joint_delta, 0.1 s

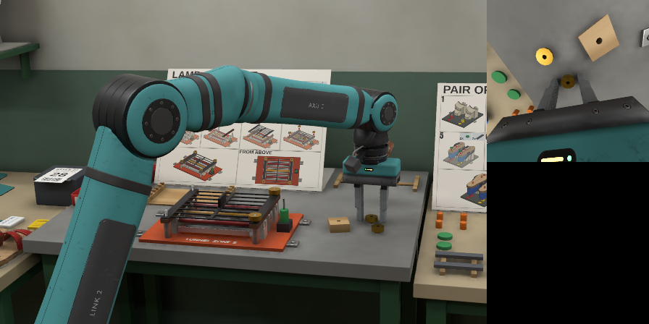R joints 16 20 84 0 76 -28, 827 -221 14, 0 -1 -100, -21 98 -1, 37. Camera -598 -880 598, 79 54 -28, 55 -83 -4

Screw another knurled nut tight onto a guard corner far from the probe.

R500499500500501500463
